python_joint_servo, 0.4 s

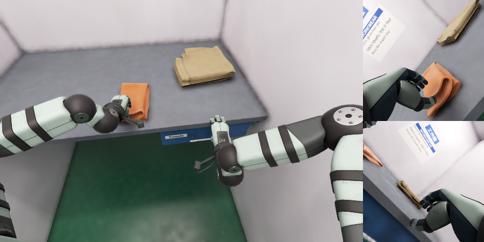R joints 103 16 53 119 64 87 8, 543 -66 871, 71 8 -70, 69 9 72, 37, tips 13 15 105, 17 64 105, 3 65 105, -11 64 103. L joints 91 57 91 115 59 52 -38, 579 255 895, 38 6 -92, -91 -16 -38, 32, tips 13 -17 104, 17 -61 106, 3 -62 105, -11 -61 102. Torso joints 644. Base. Head 6 49. Camera 132 8 1375, 66 6 -75, 10 -100 0
right.servo_j([1.798, 0.286, 0.932, 2.077, 1.114, 1.518, 0.145])
right.gripper.move(0.037)
right.move_thumb(0.013, 0.015, 0.105)
right.move_index(0.017, 0.064, 0.105)
right.move_middle(0.003, 0.065, 0.105)
right.move_ring(-0.011, 0.064, 0.103)
left.servo_j([1.585, 0.992, 1.583, 2.002, 1.028, 0.909, -0.663])
left.gripper.move(0.032)
left.move_thumb(0.013, -0.017, 0.104)
left.move_index(0.017, -0.061, 0.106)
left.move_middle(0.003, -0.062, 0.105)
left.move_ring(-0.011, -0.061, 0.102)
torso.move(0.644)
base.move(0.000, 0.000, 0.000)
head.move(0.098, 0.849)

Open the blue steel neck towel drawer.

right.servo_j([1.759, 0.121, 0.633, 2.005, 1.037, 1.655, 0.375])
right.gripper.move(0.038)
right.move_thumb(0.013, 0.014, 0.105)
right.move_ring(-0.010, 0.065, 0.103)
left.gripper.move(0.031)
left.move_middle(0.004, -0.062, 0.105)
left.move_ring(-0.011, -0.061, 0.103)
